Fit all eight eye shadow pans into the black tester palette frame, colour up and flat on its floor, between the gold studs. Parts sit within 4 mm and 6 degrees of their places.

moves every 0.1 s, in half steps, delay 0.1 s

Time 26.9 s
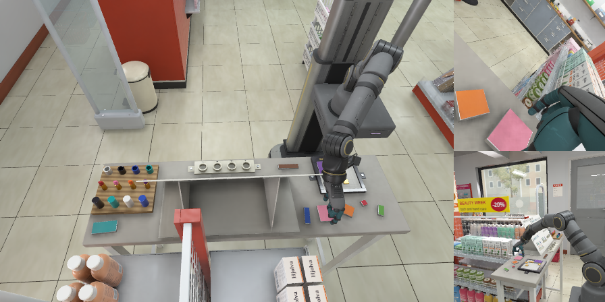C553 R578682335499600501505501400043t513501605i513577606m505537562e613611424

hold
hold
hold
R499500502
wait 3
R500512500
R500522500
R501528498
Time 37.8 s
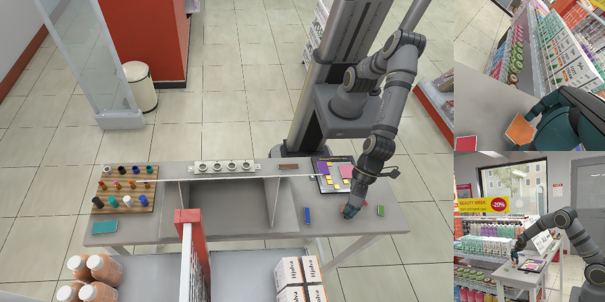C553 R595687338499600500454500411023t513515604i513564605m505536563e628605428

Rt500504500
Rt500501500i500498500m500500499
Rt500504499i500496499m500500498
R500498500m500500497
R500486500500502500500t500506499i500495499m500500497
R501472503500506500500m500500497
R503462507500518500500m500500497
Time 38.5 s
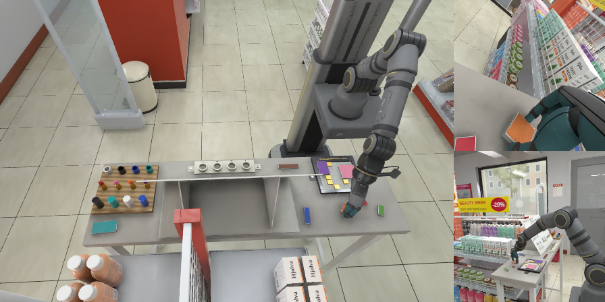C553 R595686338499600500453500412019t513517604i513561605m505536560e628605429

R506462513500532500500
R511466521500542500500
R514474527500546500500
R515482533500546500500
R516490535500546500500e543498514
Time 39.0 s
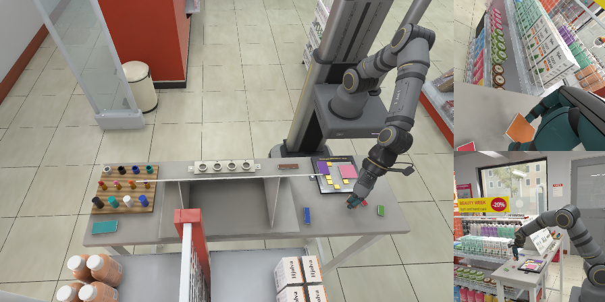C553 R597678342500600500432500427019t513517604i512561605m505536557e634603432

R516494535500546500500
R518498536500546500500
R517502538502546501500
R517504538502546501500
R518506536502546501500
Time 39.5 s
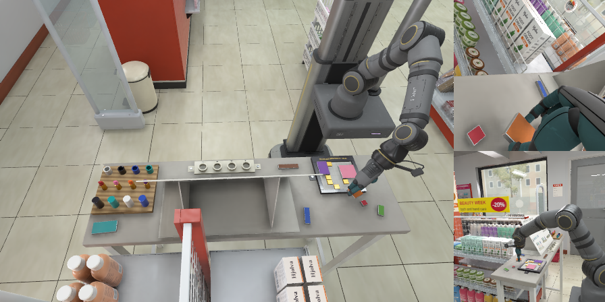C553 R601678350500600500411500454019t513517604i512561605m505536557e642603435

R518506536500546500500
R518510536500546500500
R516512535500544500500
R514516532502534501500
R512516526502522501500
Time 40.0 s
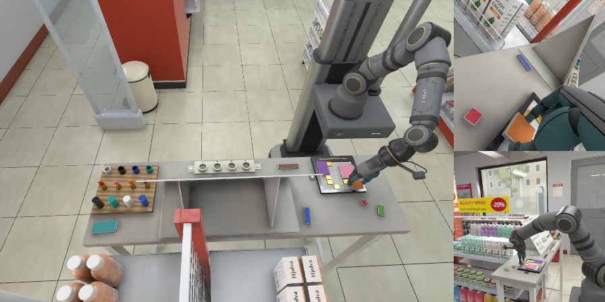C553 R604680358500600499401499487019t513517604i512561605m505536557e647604435

R508512519
R504506509501504498500
hold
hold
hold
